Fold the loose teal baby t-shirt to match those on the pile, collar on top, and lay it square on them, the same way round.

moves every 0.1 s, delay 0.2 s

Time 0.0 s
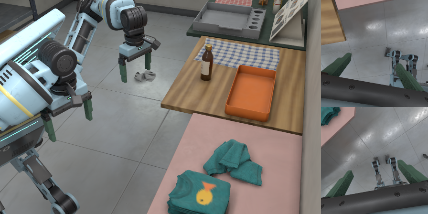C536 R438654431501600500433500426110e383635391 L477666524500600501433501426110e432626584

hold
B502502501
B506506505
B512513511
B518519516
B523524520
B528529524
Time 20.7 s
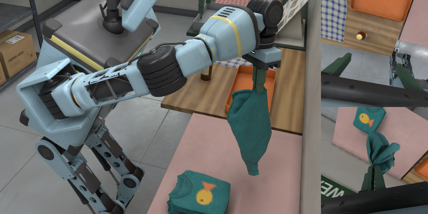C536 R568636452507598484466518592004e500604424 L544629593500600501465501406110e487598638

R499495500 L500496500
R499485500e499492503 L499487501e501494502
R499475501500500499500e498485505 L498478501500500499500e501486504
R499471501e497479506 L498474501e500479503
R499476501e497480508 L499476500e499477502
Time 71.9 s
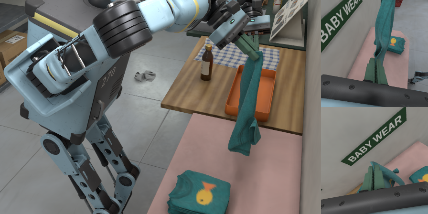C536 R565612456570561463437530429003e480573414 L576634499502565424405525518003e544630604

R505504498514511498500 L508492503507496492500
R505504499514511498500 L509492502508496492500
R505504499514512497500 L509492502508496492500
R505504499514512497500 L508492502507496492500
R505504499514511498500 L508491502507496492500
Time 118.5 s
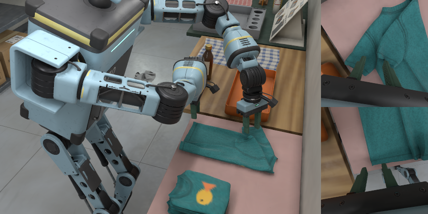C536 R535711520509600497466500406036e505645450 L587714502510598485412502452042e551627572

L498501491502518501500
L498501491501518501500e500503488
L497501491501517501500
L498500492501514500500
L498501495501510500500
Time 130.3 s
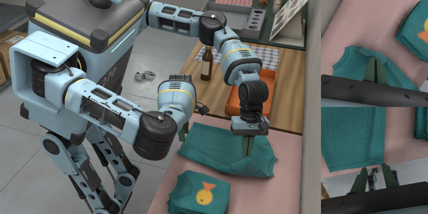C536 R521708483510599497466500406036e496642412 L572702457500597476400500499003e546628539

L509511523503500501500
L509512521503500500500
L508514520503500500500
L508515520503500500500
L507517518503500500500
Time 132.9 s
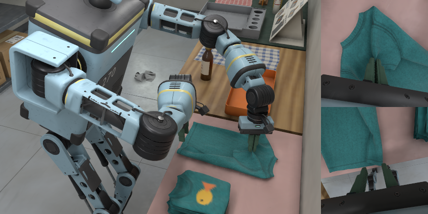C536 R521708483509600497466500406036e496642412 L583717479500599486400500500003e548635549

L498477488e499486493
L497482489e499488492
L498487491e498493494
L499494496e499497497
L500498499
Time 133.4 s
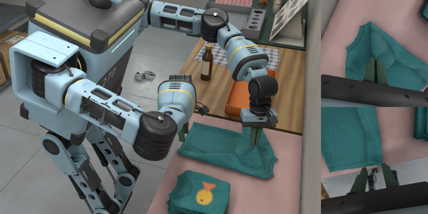C536 R521708483509600497466500406036e496643412 L582706473500599486400500500003e548628546

hold
hold
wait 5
L501503503
L502507506
L503513508
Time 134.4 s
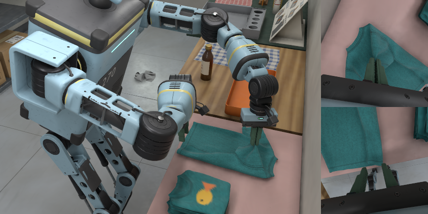C536 R521708483510600497466500406036e496642412 L582705473500599486400500500003e548628545

L503516509
L502517509
L502517507
L501519506
L500519505
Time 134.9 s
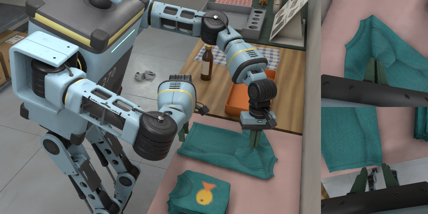C536 R521708483509600497466500406036e496642412 L583712477500599486400500500003e548632548

L500515503
L500511501
L500506500
hold
hold
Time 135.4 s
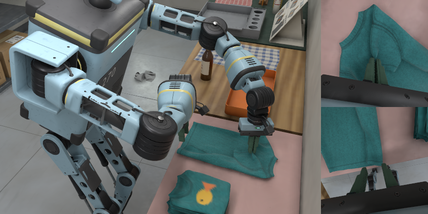C536 R521708483509600497466500406036e496642412 L583720479500599486400500499003e548637548

L500499500500500500525
L500497500
L500492501499499500500e502492503
L500488502499498500500e503489505
L501487503499497500500e503489507
L500488504500496501500
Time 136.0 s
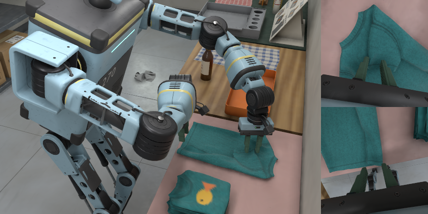C536 R521708483509600497466500406036e496642412 L583719479500599486400500499028e548636549

L501487504500495500500
L501488504499496500500
L500491504499497500500
L501493503500497500500
hold
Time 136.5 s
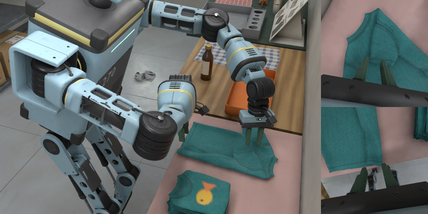C536 R521708483510600497466500406036e496642412 L584712481501599485400500492028e550631553

hold
hold
hold
R501500502 L500499503499497500504
R502500505500500499500 L501499506499493500500
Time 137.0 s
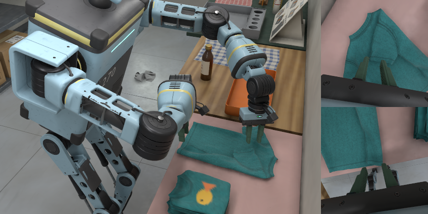C536 R521708483509600497466500406036e496642412 L584710482502599485401500489028e550629554

R503500509 L502499509499489500500
R504501511499500499500 L502499511499486500500
R505500513 L502498511499485499500
R505500512499500499500 L502498511499485499500e502491510
R505501512500500498500 L502499511499485500500e501491510
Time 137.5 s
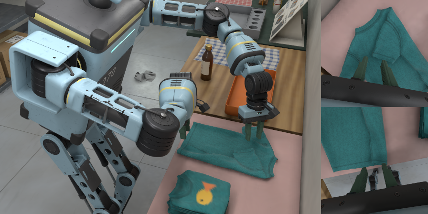C536 R523708487511599496466500406036e497643415 L585710486505598483404500471032e551628559

R505501512 L503499512499484500500
R505500513500500499500 L503499512499484500500
R505501513499499499500 L502500512499485500500
R505501512 L503500512499485499500
R505501512500500498500 L503499511499485499500
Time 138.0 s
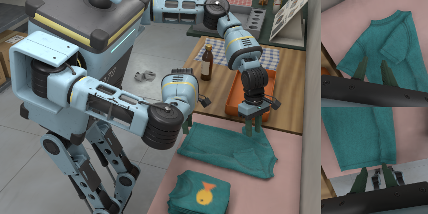C536 R525708494513599495466500406036e500643422 L586709492511598484417500444032e551624564

R505501513 L502500511499485500500
R505501513500500499500 L502500512499485500500e500493507
R505501513499500499500 L503500512499485499500
R505502513499500498500 L503500512499485499500
R505502513 L503501512500485500500
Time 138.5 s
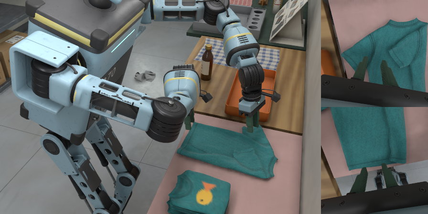C536 R528709501515599495466500406036e503644429 L587709499517598486437500423032e552621569

R506503513500500499500 L503502512500485500500
R506504513500500498500 L503503512500484499500
R505504513 L503504513500484499500
R505505514499500498500 L503505512500485499500
R506506514 L503506512500485499500
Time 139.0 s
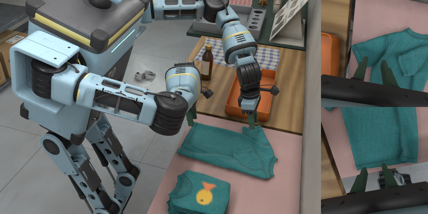C536 R531710508518598494466500406036e504645437 L589710505522597491462500407032e552620572

R506506513500500498500 L502507512500485500500e500508506
R506507513500500498500 L503507512500485500500e499509508
R505508514 L503508512500485499500e500507503
R506507514499500499500 L503507512500485499500e499503504
R505506511500500498500 L502507510500488500500e500503502
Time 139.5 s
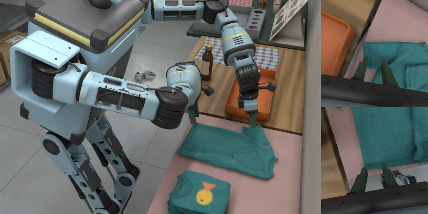C536 R535714516521598493466500406036e505646446 L591713512525597498491500400032e551623575

R503504508 L502504507500492499500
R501503504 L501503503500496499500
hold
R500500500 L500500500
hold
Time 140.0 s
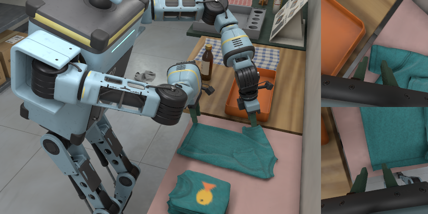C536 R536716520523597493466501406036e505648452 L592716516526596502507500400032e551624576

hold
R500502499 L501501500500499500500
R501504499 L503504500
R501506499 L504507500500499500500
R501508499 L505508500500499500500
R501509499 L504509500500498500500
R501509499 L503509500
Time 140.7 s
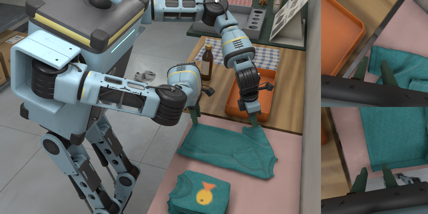C536 R537718520523597493466501406036e505648452 L593718516526596502508500400032e551626575

R500509500 L502509500500499500500
R500509500 L500509500
R500508500 L499508500
R500506500 L500506500
hold
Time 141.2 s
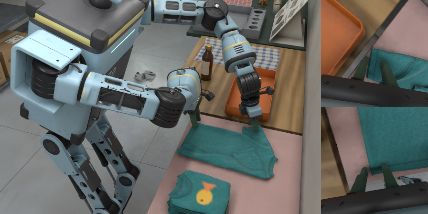C536 R537723519523597493466501406036e504651452 L594723516526597503511500401032e551629573

hold
hold
R500501500500500500482 L500502500500500500485
hold
hold
hold
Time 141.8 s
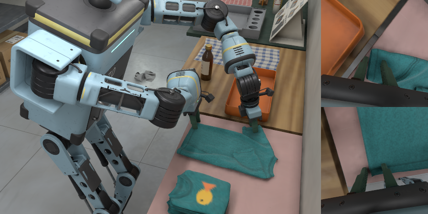C536 R537724520523597492466500406028e503652453 L594724516526596502511499401024e551630573

R501501500
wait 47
R501501500500500500491 L499502501500500501491
R501501500500500500491 L499502501500500501491
R500501500500500500494 L500502501501500500493
hold
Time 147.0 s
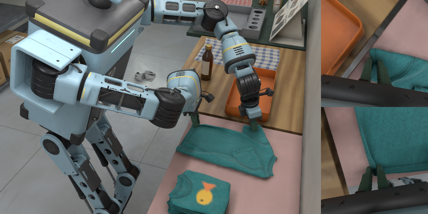C536 R537724520523597492467500406008e503652453 L594724516526597502511499401007e551630573

hold
R501501499500500500495
hold
hold
hold
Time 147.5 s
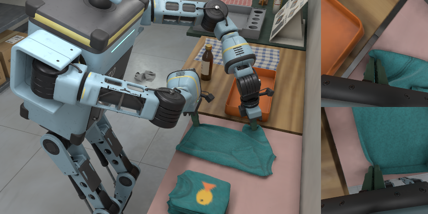C536 R537724520523597492467500406002e503652453 L594724516526596503511500401004e551630573

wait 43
R499498500 L499499502
R498494500 L498495503
R497493501 L497492504500499500500
R494493502501499500500 L495492505
R492495503501498500500 L493495507501498501500e500491504
R491497504501498500500 L491497508502497501500
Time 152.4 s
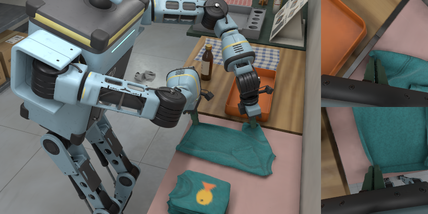C536 R536722520523597493467501406002e504651452 L593721517526596503511500401004e551629575

R489498505501497500500 L488497508502497500500
R487499505501497500500 L486498511
R488499505501498500500 L489499510501498500500
R491500504501499500500 L492500507501498501500e499503508
R496500502 L495500503
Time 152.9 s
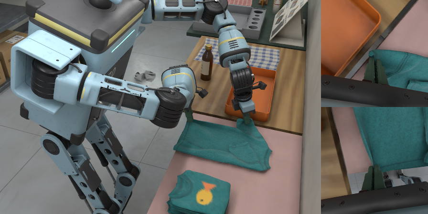C536 R530720522523597496471503404002e504650451 L587719522526596506516502401004e551625579

hold
R500500500 L500500500
hold
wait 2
R496499503502499499500 L495497501502500500500
R492497505504499498500 L491492502504501500500
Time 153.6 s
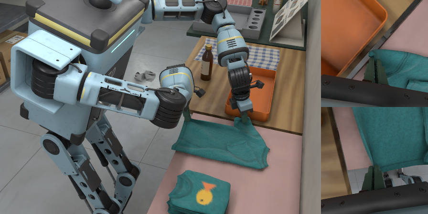C536 R528720523524597496472503404002e504650451 L585719523525597507517503401004e551625581

R493495502507499498500 L492485497506505501500
R497495498509498498500 L495480491507508502500
R499495495510498497500 L495479486508509502500
R498495494511498497500 L495479483508510502500
R497496494510498497500 L494481481508511502500
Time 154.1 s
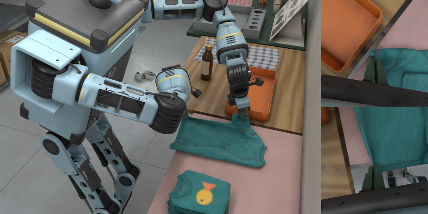C536 R526718524527596508475515404002e504651446 L582712521524596514508513401004e551622578

R497496493509498497500 L494483480508511501500e499489475
R498498493509498497500e491508476 L492489479507511501500e499491473
R498499493509498497500 L492493477507512502500
R498500493508499498500 L493496477507513502500
R498498494508499498500 L493496476507514501500
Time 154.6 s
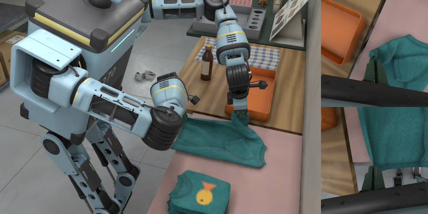C536 R524716520532591526479534408002e500653432 L578704510525594523487527404004e551616566

R498500494508499497500 L492499477507514500500
R498500494508499497500 L492501476507513500500
R498501494507499498500 L493505476507513500500
R498502494507498498500 L493510476507513500500e492508470
R498504494507498497500 L493513478507513499500e491509470
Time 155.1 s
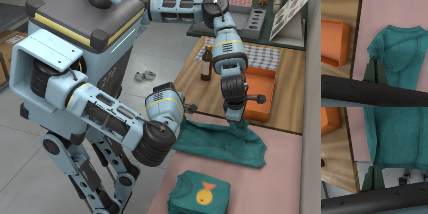C536 R523716516536585540483548414002e495657420 L574703497530591529464539415004e549617551

R498504495507498497500 L493515479506513499500e490511472
R498504496507498498500 L493517481506512499500
R499503496506498498500 L495518483506511498500
R499504497505499499500 L496517488504508498500
R499502498504499499500 L498512491503506499500
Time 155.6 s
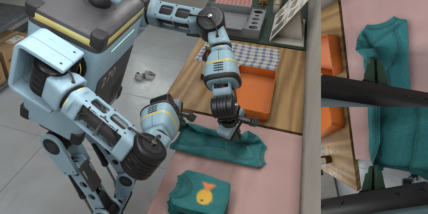C536 R522718514537577552489559420002e488661412 L571711486539587532446549432004e544623535

R500501499 L499507496
hold
hold
hold
hold
L499497500
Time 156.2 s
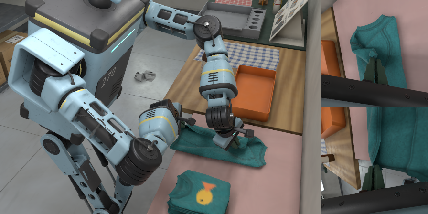C536 R522719513538574555490562422002e485662409 L570715483542585533442553438004e541628529

R499500499 L499494501
L498491501
R499500498 L497489501
R499500498 L497488501
R500500498 L497488501
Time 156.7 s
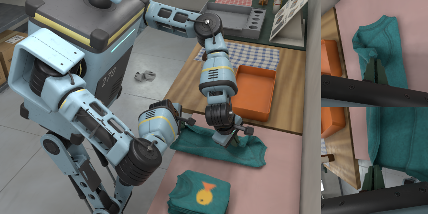C536 R522719513538574555490562422002e485662409 L569712483542585532442553438004e542626530

R500501498 L498487503
R499501498 L499488504500500500495e502488504
R499501498 L500491504e501490503
L500494503
R500500499 L500497501
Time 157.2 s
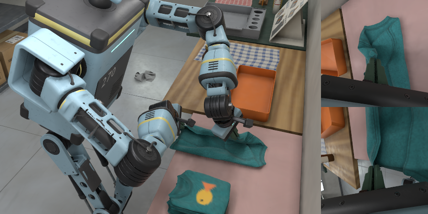C536 R521719511538574555490562422002e485662408 L568706484542585532442552438003e543621532

hold
L500500500
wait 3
L500502498500501500500
L500504495500503500500
L499508493500504500500
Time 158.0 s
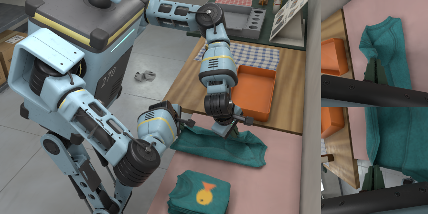C536 R521719511538574555490562422002e484662408 L568705485542585532442552438003e543619533

L500510492500504500500
L500512492500505500500
L500512493500505500500
L500511495500504500500
L500507497
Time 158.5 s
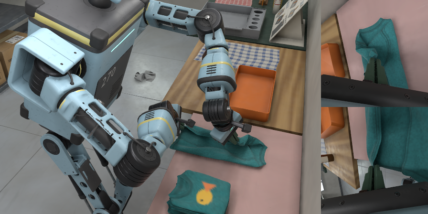C536 R521719511538574555490562422002e484662408 L568710481544585529437552443003e542623531

L500504499500501500500
hold
L500500500
hold
L500499500500500500527
L499498498
